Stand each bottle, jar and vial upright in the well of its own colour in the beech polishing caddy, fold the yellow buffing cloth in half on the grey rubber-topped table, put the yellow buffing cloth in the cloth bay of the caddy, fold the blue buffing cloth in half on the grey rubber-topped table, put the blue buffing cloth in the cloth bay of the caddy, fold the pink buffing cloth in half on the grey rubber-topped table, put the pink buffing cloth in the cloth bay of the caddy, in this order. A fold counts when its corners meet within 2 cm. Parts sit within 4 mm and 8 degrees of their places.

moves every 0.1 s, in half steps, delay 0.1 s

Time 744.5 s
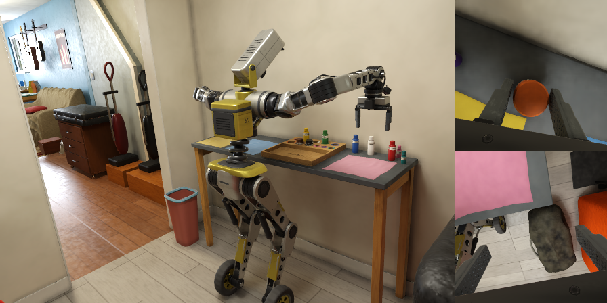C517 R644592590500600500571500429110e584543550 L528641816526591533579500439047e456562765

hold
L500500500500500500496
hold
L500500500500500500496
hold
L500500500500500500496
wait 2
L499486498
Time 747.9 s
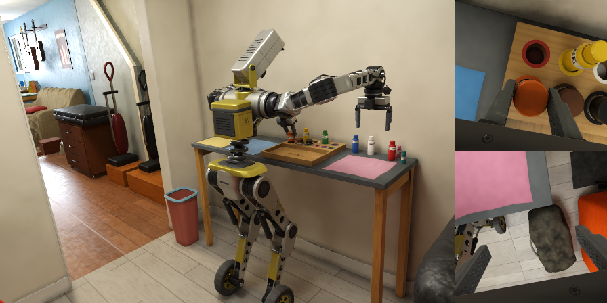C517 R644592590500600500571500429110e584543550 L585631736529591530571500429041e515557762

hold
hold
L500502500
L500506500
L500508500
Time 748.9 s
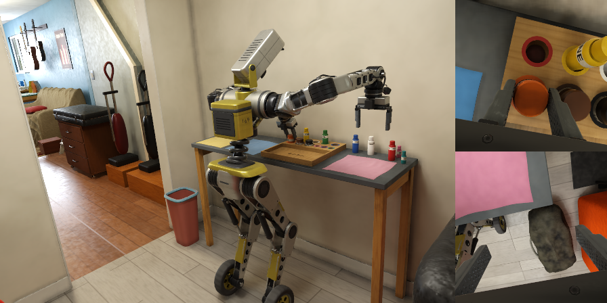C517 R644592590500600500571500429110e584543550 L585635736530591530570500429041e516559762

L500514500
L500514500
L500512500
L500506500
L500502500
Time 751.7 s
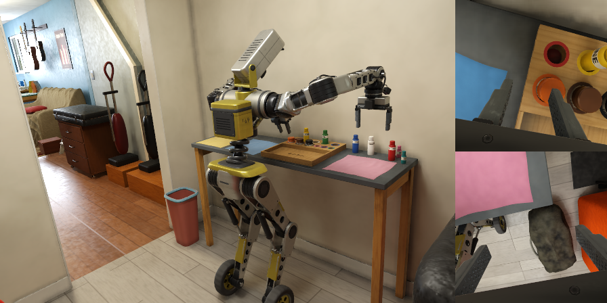C517 R644592590500600500571500429110e584543550 L575627742529591530572500431046e504555766

L432498574500494500500e402492513
L432496574500492500497e402496507
L432496574500492500500e406506500
L432498574502492501500e408506494
L434496575502492501500
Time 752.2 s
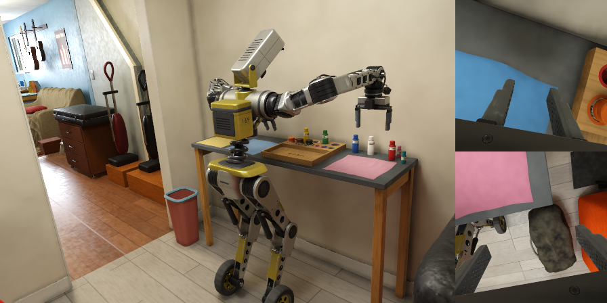C517 R644592590500600500571500429110e584542550 L557626763527591532576500436043e477555769

L435496573499492502497
L432496574499492502500
L432498574500494500500
L434496575500494500500
L434496575500492500500
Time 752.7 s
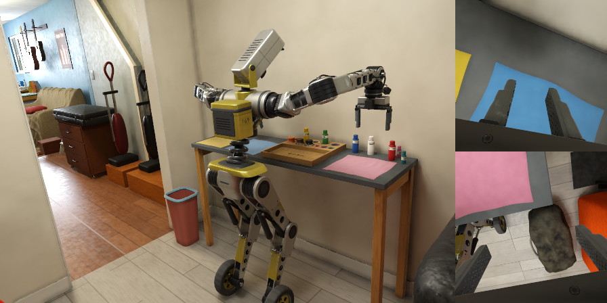C517 R644592590500600500571500429110e584543550 L539625783525591534581500441040e455558764

L438498578502492501500
L442500579502492501497
L443500581500492500497
L444502584500492500500
L448502585500492500500e501496498
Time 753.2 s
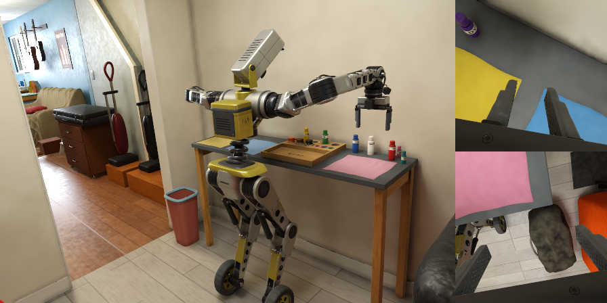C517 R644592590500600500571500429110e584543550 L522624805523591535585500447037e443562759

L450504585500492500500
L454508587502492501500
L457518581502492501500
L476538568
L495558553
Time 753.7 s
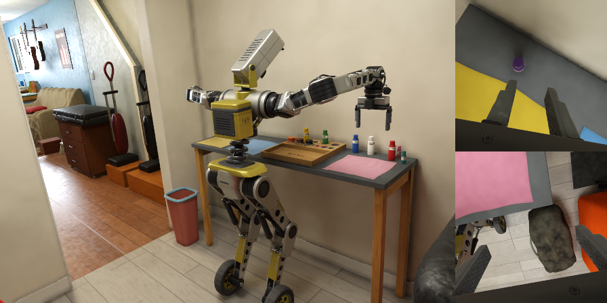C517 R644592590500600500571500429110e584543550 L508627829520591537588500453037e446562760

L504556535
L508544521
L509532513
L506522508500498500500
L503512503
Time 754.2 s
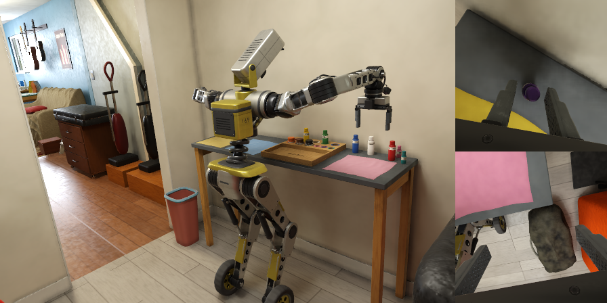C517 R644592590500600500571500429110e584543550 L508640838520591537589500454037e455564765

hold
hold
hold
L500500500500500500497
hold
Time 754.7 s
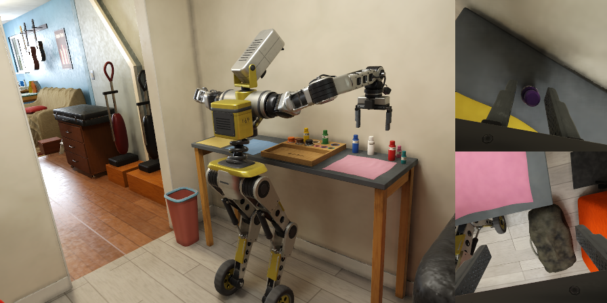C517 R644592590500600500571500429110e584543550 L509641839519591537589500454037e457565765

L500500500500500500497
hold
L500500500500500500497
hold
L500500500500500500497
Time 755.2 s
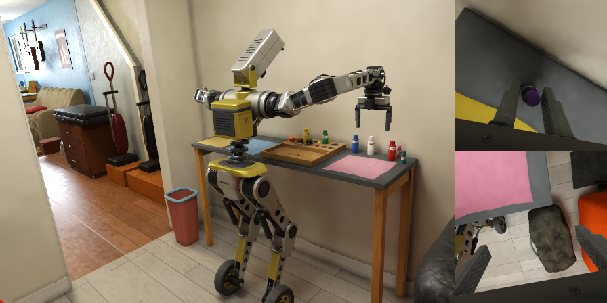C517 R644592590500600500571500429110e584543550 L509641839519591537589500454028e457565765

hold
L500500500500500500497
hold
L500500500500500500497
hold
L500500500500500500497
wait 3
L499486498500500500497
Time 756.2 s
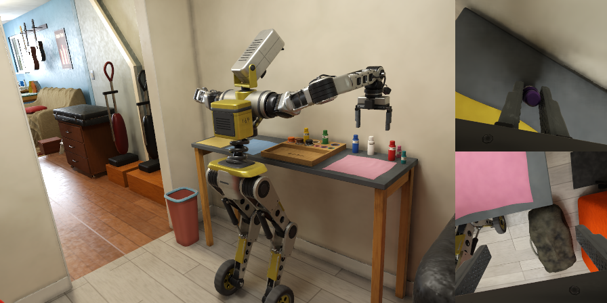C517 R644592590500600500571500429110e584543550 L509641839519591537589500454021e457565765

L500470494
L500450485e480478490
L506438473500502500500
L527448452500506500500
L547470432500508500500
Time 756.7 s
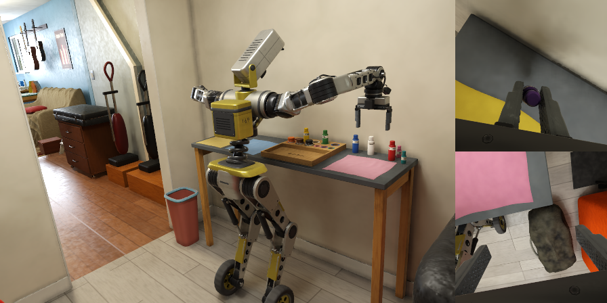C517 R644592590500600500571500429110e584543550 L509631835520591538589500454021e452561763

L558486423500508500500
L559492419500508500500
L559494419500508500500
L560494422498508499500
L560496422498508499500
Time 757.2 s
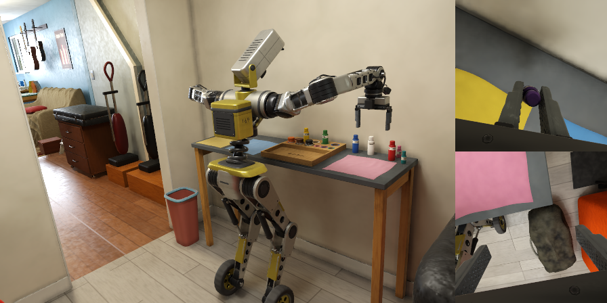C517 R644592590500600500571500429110e584543550 L524626814522590537585500447021e449560762

L561496420500508500500e528486512
L559494419500510500500e536480513
L559494419498510499500
L559494419498508499500
L561494420500508500500
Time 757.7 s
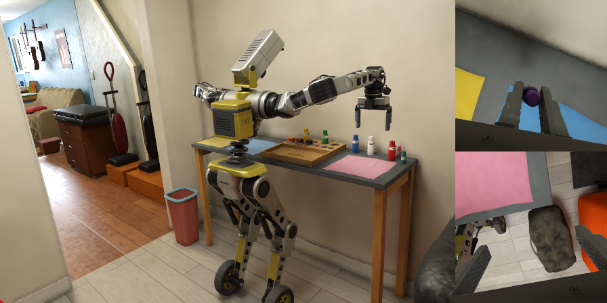C517 R644592590500600500571500429110e584543550 L541625792525591534580500440021e457557765

L560496422499510502500
L561494420500510500500
L559494419498508499500
L558494421498508499500e576484505
L561494420500508500500e583482501
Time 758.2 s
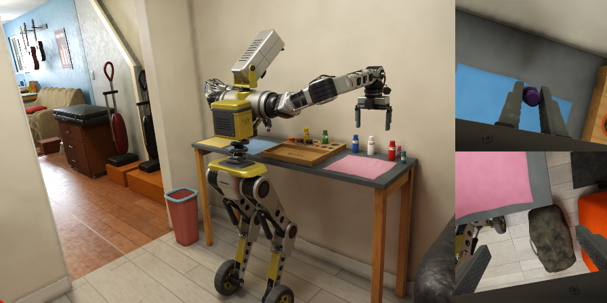C517 R644592590500600500571500429110e584543550 L557623770528591532575500434021e475553769

L561494420500508500500e587486496
L562496422500508500500e588492490
L564498425500506500500e590492485
L567498428
L568498430
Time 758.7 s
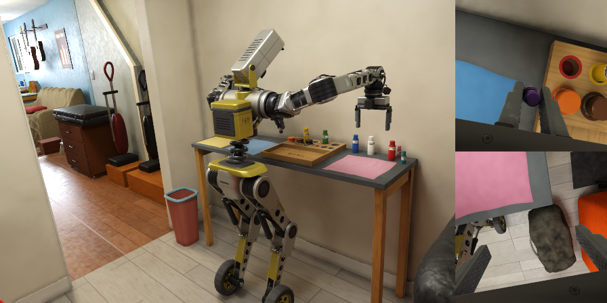C517 R644592590500600500571500429110e584542550 L574622748530591530570501429021e499550767

L569500428
L571500429
L570500431
L570500431
L568500430
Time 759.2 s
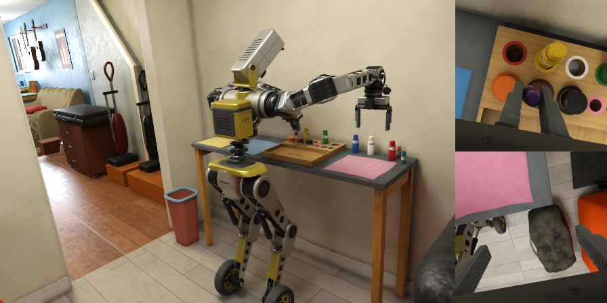C517 R644592590500600500571500429110e584542550 L594622728529591530570501429021e524551756

L569498428
L570498431
L570500431
L568502430
L565508434
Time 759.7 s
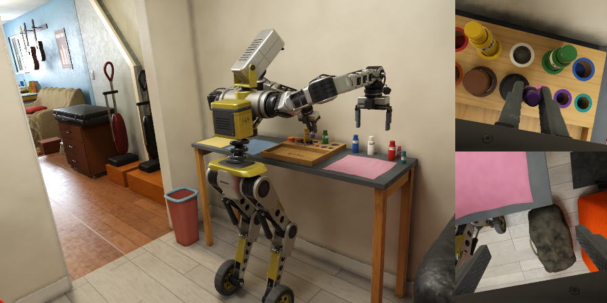C517 R644592590500600500571500429110e584542550 L613622708529591530571501429021e544554737

L546528455
L523546478
L510542493
L502530499
L500516500
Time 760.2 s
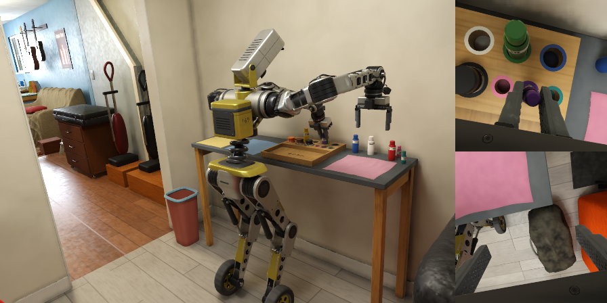C517 R644592590500600500571500429110e584542550 L624630697529591530570501429021e552562723

hold
hold
L500504500
L499506502
L499508502
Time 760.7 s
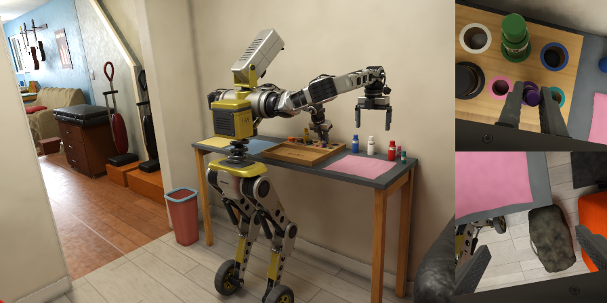C517 R644592590500600500571500429110e584542550 L624632697530591530570500429021e552563723

L500508500
L500510500
L498512499
L500514500
L500516500
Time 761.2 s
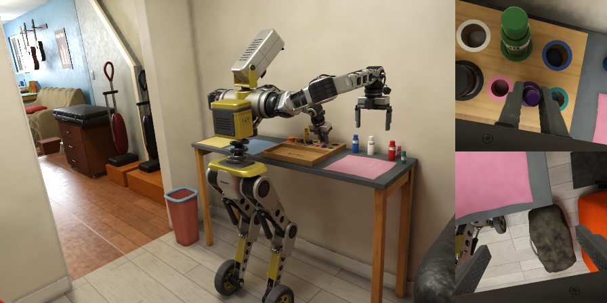C517 R644592590500600500571500429110e584542550 L623635697530591530570500429021e552564723

L500516500
L500514500
L500510500
L500508500
hold
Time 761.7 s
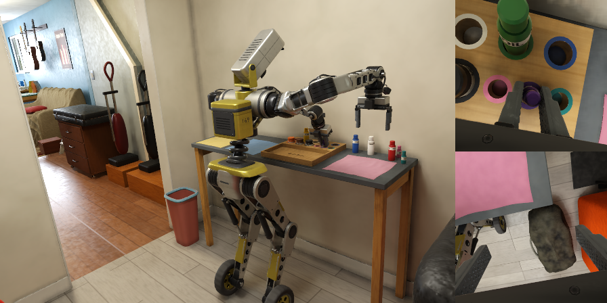C517 R644592590500600500571500429110e584542550 L624639697530591530570500429021e552567722

hold
L500502500500500500510
hold
hold
hold
L498496499
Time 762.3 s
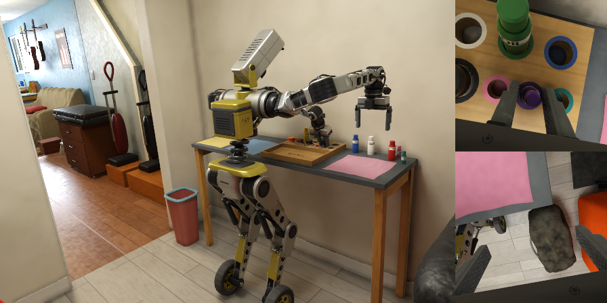C517 R644592590500600500571500429110e584542550 L624639697530591530570500429031e552567722

L497488497
L493476494
L490464491
L489454488
L487452486
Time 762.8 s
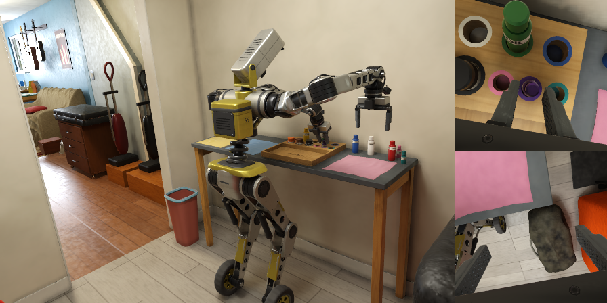C517 R644592590500600500571500429110e584542550 L622633696530591530570500429031e552564723

L489460488
L492472493
L497484497
hold
hold
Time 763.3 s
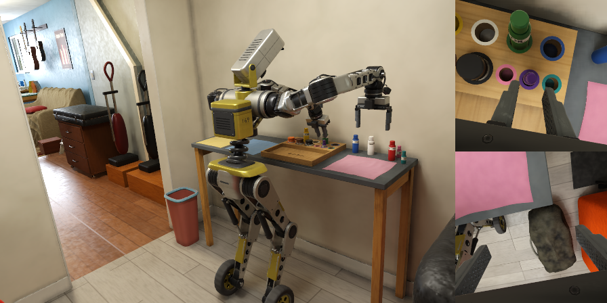C517 R644592590500600500571500429110e584542550 L620624694530591530570500429031e551558724

hold
R503502511502500499497 L488494505
R505504524503500497490 L475488514498498501503
R509508542506500493500 L459478526497498503500
R513510554509500492493 L442470533497496503500
R516512561509500492500 L430462540494496505500
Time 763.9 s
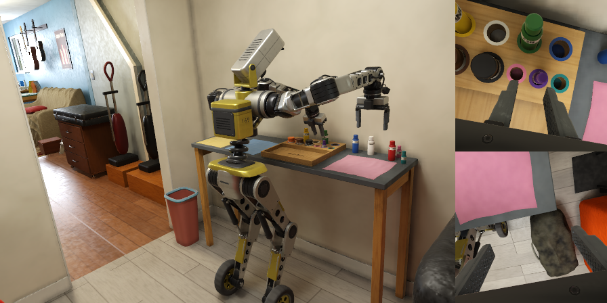C517 R645593595503600503571500429100e586543550 L614622697529591529571500429034e548555730

R516512561509500490493 L423460544494496507503
R515510563509500490500 L422458546494494505500
R514510560509500490493 L419458547496494505500
R514512560509500490500 L419462547494494507500
R516512561509500490492 L418466547494494507503
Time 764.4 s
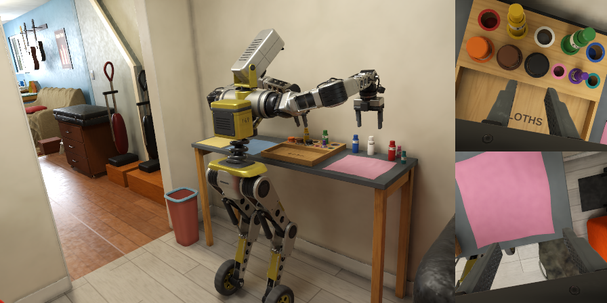C517 R650596612511599511571500429079e595547553 L594610709524594526574499433037e533546748

R515512563511500491500 L418470547494496507500
R515510563511500491493 L415474548494496507500
R516510561509500492500 L413478548494494507500e409488540
R516512561509502492493 L415480550494494505500
R516512561509502490500 L415484550494496507500
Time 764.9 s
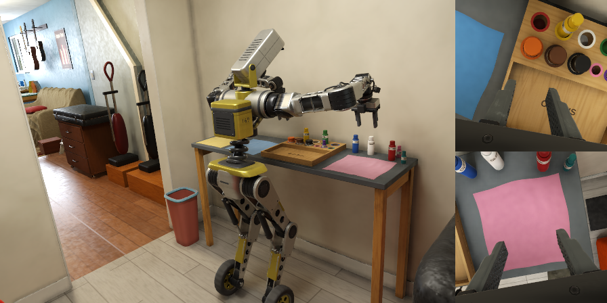C517 R654599629520596520571500429064e605553558 L570602722519596521577499436040e510543761

R514510560509500490493 L413488549494496507503
R514510560509500490500 L413490549494496507500
R514508558509500490497 L413488549494496507500
R510506545509500492500 L413488549494496505500
R506506529506500495500 L413488549494496505500e385522487
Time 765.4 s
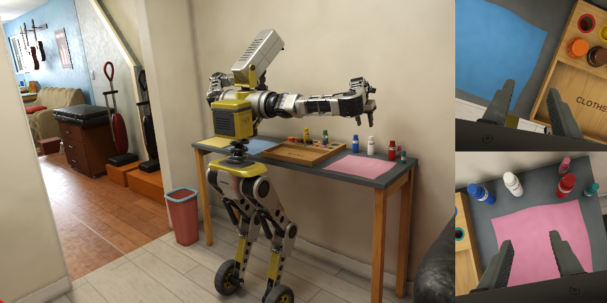C517 R658602646528592527570500429047e614561565 L546599736514598516580499439043e480546768

R504504516 L413488549494496507500e390524478
L413488549494496507503e396528470
L413488549494496507500
L413488549494496507504
L413488549494494507500
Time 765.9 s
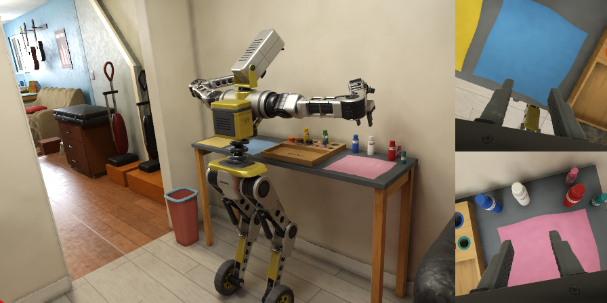C517 R659603650530591530570500429047e617563567 L522595749509599511582499442046e449554761

L412488551494494505500
L412488551494496505500
L413488549494496507500
L415486550494496507503
L415488550494496507500
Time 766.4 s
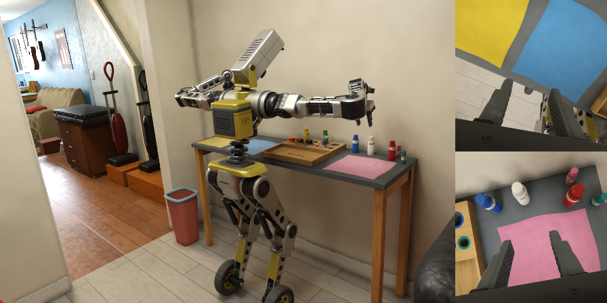C517 R659603650530591530570500429047e617563567 L498592763505600505584499446047e430565749

L419490547494496505500
Re498500499 L429490542496496505500e477492472
L447492532e479480479
L465494521499498504500e489486488
L482496511e495496496
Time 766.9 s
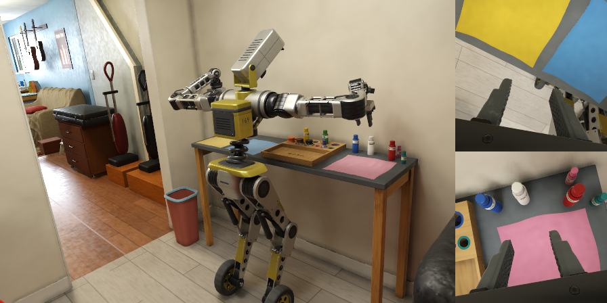C517 R659603650530591530570500429047e617563567 L479589774501600501586500449050e423566740

R500500500 Le498498499
hold
hold
R500504508
R498512520
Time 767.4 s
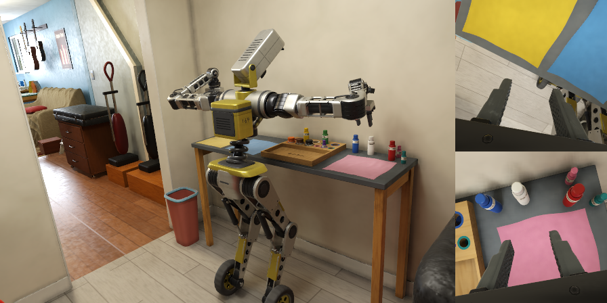C517 R659603650530591530570500429047e617563567 L476588776500600500586500449050e422565740

R498522537
R496530551
R495538565
R495542576
R493544579
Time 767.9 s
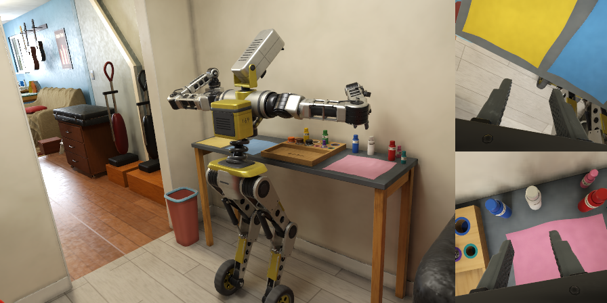C517 R658610662530591530570500429047e623572577 L476588776500600500586500449050e422565740

R494546577
R501554569
R508562559
R514566544
R517562528
